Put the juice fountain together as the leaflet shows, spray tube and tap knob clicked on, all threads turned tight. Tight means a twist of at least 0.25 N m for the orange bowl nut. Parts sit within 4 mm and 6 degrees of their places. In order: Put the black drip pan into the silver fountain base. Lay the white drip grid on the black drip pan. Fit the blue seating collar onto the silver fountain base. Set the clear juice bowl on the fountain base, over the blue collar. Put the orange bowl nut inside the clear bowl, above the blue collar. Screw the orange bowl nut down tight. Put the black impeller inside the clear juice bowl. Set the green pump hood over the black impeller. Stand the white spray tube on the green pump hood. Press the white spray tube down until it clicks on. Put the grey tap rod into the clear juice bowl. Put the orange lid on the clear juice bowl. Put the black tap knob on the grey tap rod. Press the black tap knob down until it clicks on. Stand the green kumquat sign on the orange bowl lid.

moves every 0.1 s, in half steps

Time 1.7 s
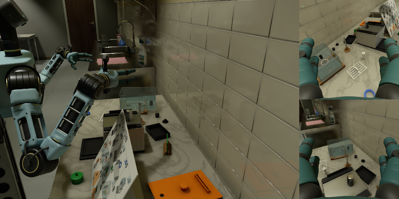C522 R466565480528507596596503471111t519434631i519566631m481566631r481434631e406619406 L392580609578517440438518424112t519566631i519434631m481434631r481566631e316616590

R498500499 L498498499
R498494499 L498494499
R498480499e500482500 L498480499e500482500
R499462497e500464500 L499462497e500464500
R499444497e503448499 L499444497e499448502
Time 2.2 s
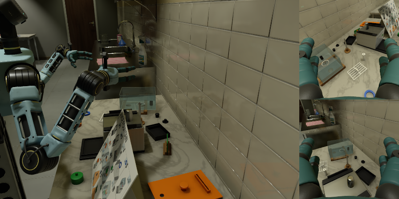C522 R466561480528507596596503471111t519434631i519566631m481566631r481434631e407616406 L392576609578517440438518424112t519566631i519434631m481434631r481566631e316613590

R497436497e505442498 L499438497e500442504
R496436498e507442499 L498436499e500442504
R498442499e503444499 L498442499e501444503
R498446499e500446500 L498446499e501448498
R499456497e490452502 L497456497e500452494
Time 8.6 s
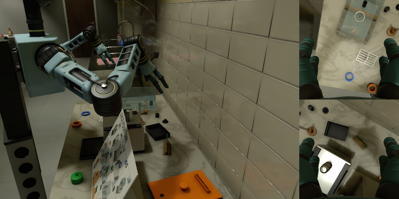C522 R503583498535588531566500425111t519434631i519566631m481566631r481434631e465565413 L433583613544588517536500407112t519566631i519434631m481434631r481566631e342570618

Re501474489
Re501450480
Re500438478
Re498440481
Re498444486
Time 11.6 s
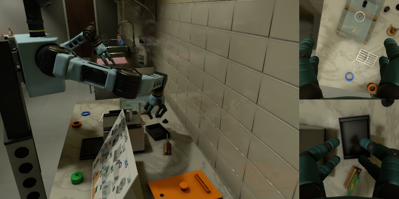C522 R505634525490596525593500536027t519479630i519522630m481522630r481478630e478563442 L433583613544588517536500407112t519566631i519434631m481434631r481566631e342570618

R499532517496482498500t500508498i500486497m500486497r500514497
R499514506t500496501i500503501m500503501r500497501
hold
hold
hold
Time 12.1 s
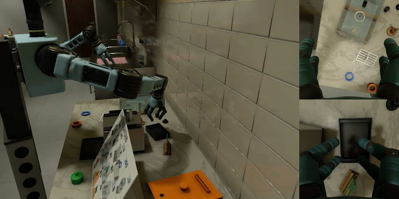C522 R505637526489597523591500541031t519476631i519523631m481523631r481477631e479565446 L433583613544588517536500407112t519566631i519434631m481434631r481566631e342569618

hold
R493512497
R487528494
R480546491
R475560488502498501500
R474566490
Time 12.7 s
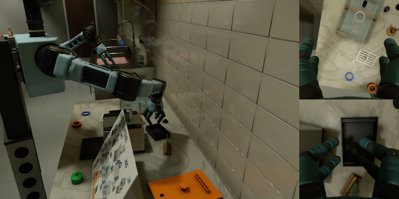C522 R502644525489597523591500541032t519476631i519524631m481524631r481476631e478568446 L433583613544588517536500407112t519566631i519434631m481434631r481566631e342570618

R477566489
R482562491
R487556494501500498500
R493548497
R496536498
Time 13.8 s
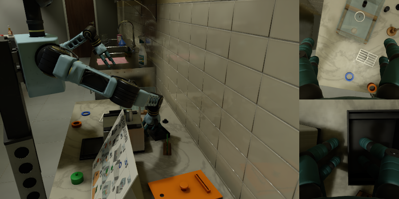C522 R499660524489596524591500542032t519476631i519524631m481524631r481476631e475574447 L433583613544588517536500407112t519566631i519434631m481434631r481566631e342570618

hold
Rt500504500
Rt500504500i500496500m500496500r500504500
Rt500504500i500496500m500496500r500504500
Rt500504500
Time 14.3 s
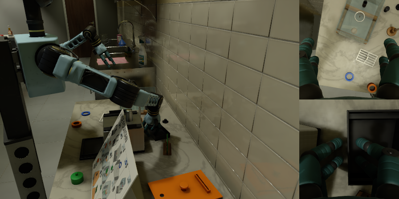C522 R499660524489596524591500542019t519483631i519518631m481518631r481482631e475574447 L433583613544588517536500407112t519566631i519434631m481434631r481566631e342570618

Rt500504500i500496500m500496500r500504500
Rt500504500i500496500m500496500r500504500
Rt500504500
Rt500504500i500496500m500496500r500504500
Rt500504500i500496500m500496500r500504500
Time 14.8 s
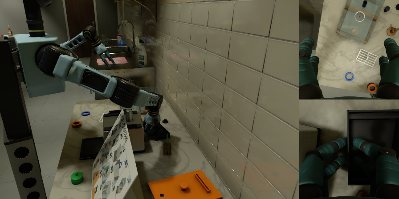C522 R499660524489596524591500542008t519489631i519513631m481513631r481487631e475574447 L433583613544588517536500407112t519566631i519434631m481434631r481566631e342570618

Rt500504500
Rt500504500i500496500m500496500r500504500
Rt500504500i500496500m500496500r500504500
Rt500504500
Rt500499500i500501500m500496500r500504500
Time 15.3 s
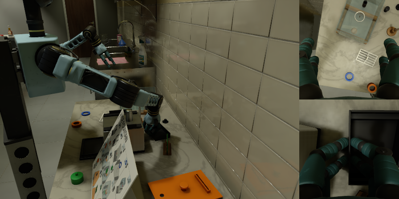C522 R499660524489596524591500542000t519493631i519510631m481509631r481492631e475574447 L433583613544588517536500407112t519566631i519434631m481434631r481566631e342570618

Rt500501500i500499500m500500501r500499500
Rt500510495i500485493m500486493r500513493
Rt500519489i500472483m500473483r500526483
Rt500525484i500465475m500465474r500535475
Rt500523485m500467475r500533476
hold
Rr500532477
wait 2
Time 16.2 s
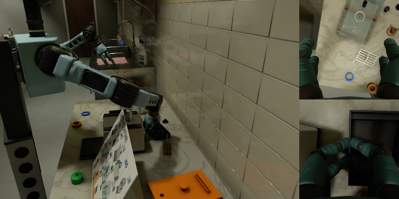C522 R499660524489596524591500542000t519495630i519508630m481506630r481494630e475574447 L433583613544588517536500407112t519566631i519434631m481434631r481566631e342570618

R498480499
R498460499
R498430499500498500500
R498408499
R498390499500496500500
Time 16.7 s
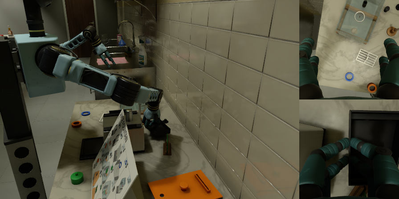C522 R499650524489596524591499542000t519495630i519508630m481506630r481494629e477570444 L433583613544588517536500407112t519566631i519434631m481434631r481566631e342570618

R498384499
R496386500500496500500
R491394500499496502500
R474400503499496502500e508458488
R450404507499494502500
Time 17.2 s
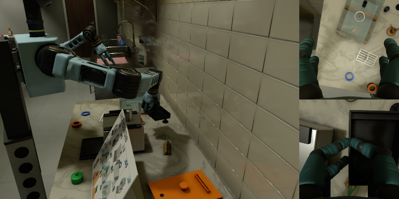C522 R498628524489596524590500544000t519495630i519508630m481506630r481494629e479562440 L433583613544588517536500407112t519566631i519434631m481434631r481566631e342569618

R421410509
R398416514500494500500
R384422516
R379426518499494502500
R378426519
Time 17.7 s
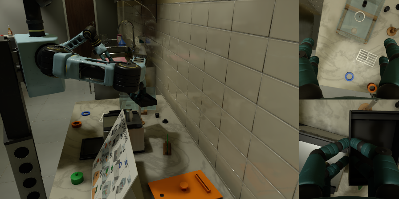C522 R478610527488597523588499548000t519495630i519508630m481506630r481494629e479555438 L433583613544588517536500407112t519566631i519434631m481434631r481566631e342569618

R380426520
R383426522t500522486i500466474
R390432521
R410444517
R433460510
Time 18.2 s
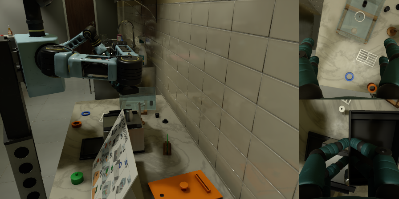C522 R455596532488597523587500549000t519495630i519507630m481506630r481494629e481551446 L433583613544588517536500407112t519566631i519434631m481434631r481566631e342569618

R460476505
hold
hold
hold
hold
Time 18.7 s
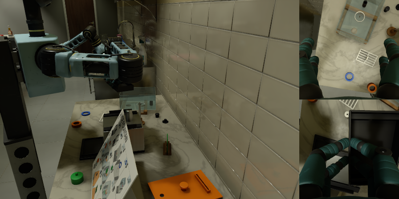C522 R451593533487597523587500549000t519495630i519507630m481506630r481494629e481550448 L433583613544588517536500407112t519566631i519434631m481434631r481566631e342569618

B497499496
B490498483
B480496466
B471494451
B464492441
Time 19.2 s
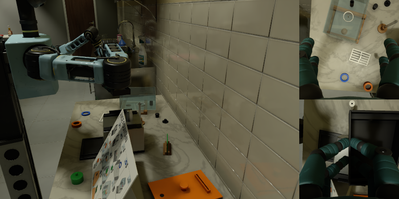C522 R447593517490597524592500538000t519495630i519507630m481506630r481494629e471550432 L439583599546588511525499403112t519566631i519434631m481434631r481566631e347569614

R496498492 B461492435
B462493436
B466494442
B472494453
B481496468
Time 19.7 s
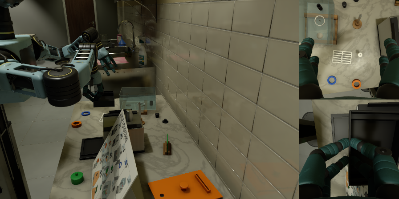C522 R435593487495596526598500518000t519495630i519507630m481506630r481494629e439550399 L444583569547588502504500400112t519566631i519434631m481434631r481566631e360569603

B492498486
hold
hold
hold
hold
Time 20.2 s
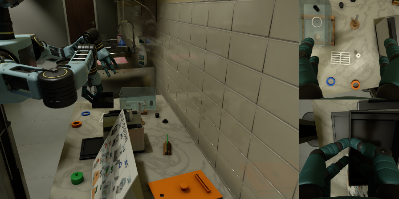C522 R435594486495597526599501517000t519495630i519507630m481506630r481494629e436550396 L446583568547588501503499400112t519566631i519434631m481434631r481566631e361569602

hold
hold
hold
hold
hold
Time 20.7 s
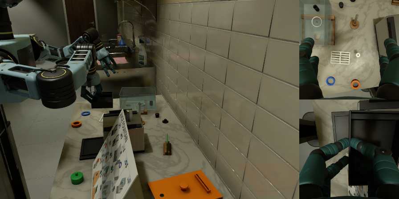C522 R435593486495597526599500517000t519495630i519507630m481506630r481494629e436550396 L445583568547588501503500400112t519566631i519434631m481434631r481566631e361569602

hold
hold
R482508502
R465520508
R440544512500498500500
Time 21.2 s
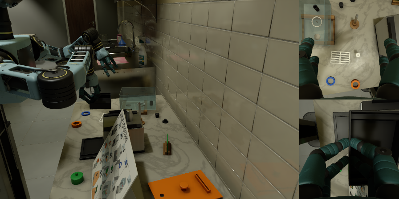C522 R432595487495597526599500517000t519495630i519507630m481506630r481494629e436551396 L445583567547588501503500400112t519566631i519434631m481434631r481566631e361569602

R422564514
R414586513
R416602513502496498500
R428614517t500522487i500465473r500531478
R442622520
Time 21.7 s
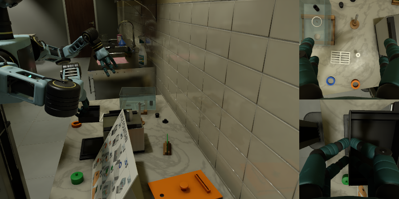C522 R416615490496597526598499519000t519495630i519507630m481506630r481494629e436560401 L445583568547588501503500400112t519566631i519434631m481434631r481566631e361569602

R461628524
R477632524
R496630522
R510622515
R519598506
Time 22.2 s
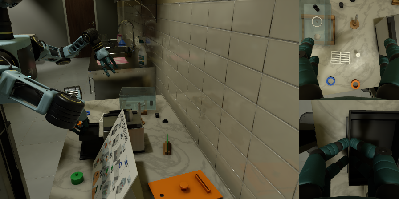C522 R413642495495596526598500519000t519495630i519507630m481506630r481494629e434573408 L445583568547588501503500400112t519566631i519434631m481434631r481566631e361569602

R522570498
R517540496
hold
hold
hold
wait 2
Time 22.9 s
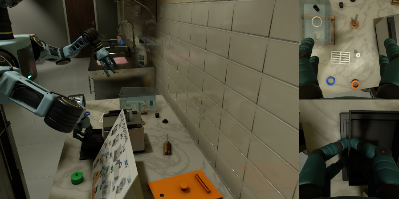C522 R416649495495596526598500519000t519495630i519507630m481506630r481494629e432576408 L445583568547588501503499400112t519566631i519434631m481434631r481566631e361569602

R499508490500498498500
R498518482498498496500
R498528480498498496500
R498532482498498496500
R497532486
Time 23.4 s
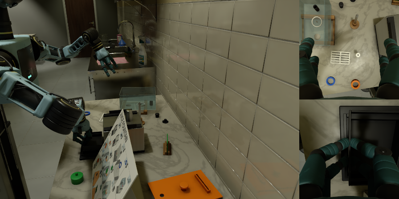C522 R416653493497597525598498520000t519495630i519507630m481506630r481494629e431578407 L445583568547588501503499400112t519566631i519434631m481434631r481566631e361569602

R499526492
R498516496
hold
hold
hold
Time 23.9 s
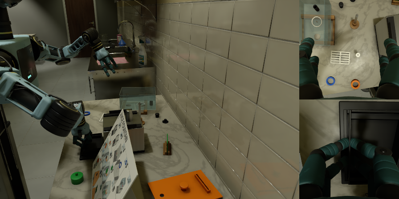C522 R416656492497596527598497521000t519495630i519507630m481506630r481494630e430579406 L445583567547588501503500400112t519566631i519434631m481434631r481566631e361569602

R498488502
R497472508
R498460516
R498458524
R496470518
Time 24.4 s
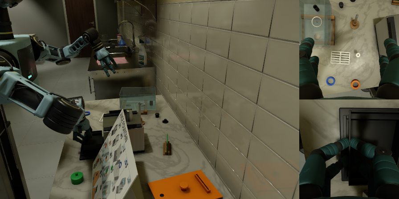C522 R416651494497597526598497521000t519495630i519507630m481506630r481494630e432577408 L445583568547588501503499400112t519566631i519434631m481434631r481566631e361569602

hold
R498494502
hold
hold
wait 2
R499508488500500498500
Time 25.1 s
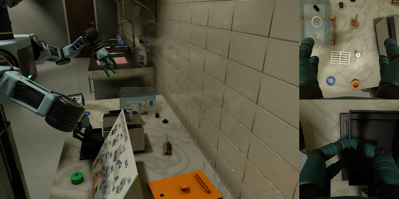C522 R415649496497597525598497521000t519495630i519507630m481506630r481494630e432577409 L445583568547588501503499400112t519566631i519434631m481434631r481566631e361569602

R500518480
R501530474498500496500
R501534476
R500534484
R499528490
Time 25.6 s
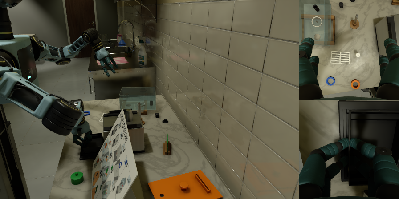C522 R416655492499597524598496521000t519495630i519507630m481506630r481494630e431578407 L445583567547588501503500400112t519566631i519434631m481434631r481566631e361569602

R498518496
hold
hold
hold
R500488502
R499472508
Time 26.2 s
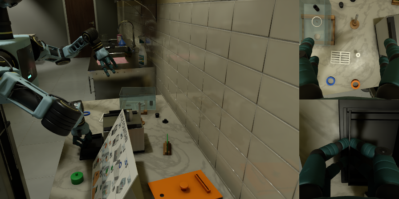C522 R416656492499597524598495521000t519495630i519507630m481507630r481494629e431579407 L445583568547588501503499400112t519566631i519434631m481434631r481566631e361569602

R496460518
R494458523
R494470519
hold
hold
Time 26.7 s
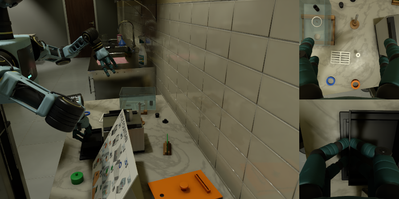C522 R415650495499597524598496521000t519495630i519507630m481506630r481494630e432577410 L445583568547588501503499400112t519566631i519434631m481434631r481566631e361569602

hold
hold
R501504490498498498500
R502510484496498496500
R504516476495498493500
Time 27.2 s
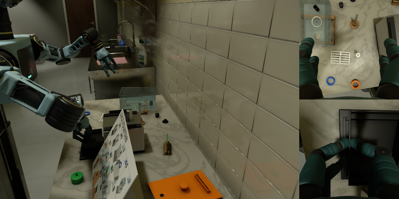C522 R416651494500597523597495522000t519495630i519507630m481506630r481494630e432577410 L445583568547588501503499400112t519566631i519434631m481434631r481566631e361569602

R503518474495498493500
R502520480
R499522488
R496518496
R494510501
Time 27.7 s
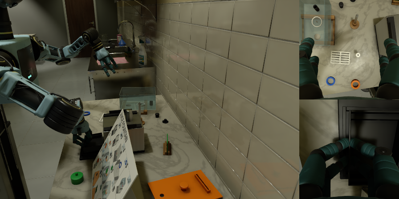C522 R416655491502598521597493522000t519495630i519507630m481506630r481494630e432578409 L445583568547588501503500400112t519566631i519434631m481434631r481566631e361569602

R492502503
R492500503
R494500501
R496500500502500502500
R498502498503500506500
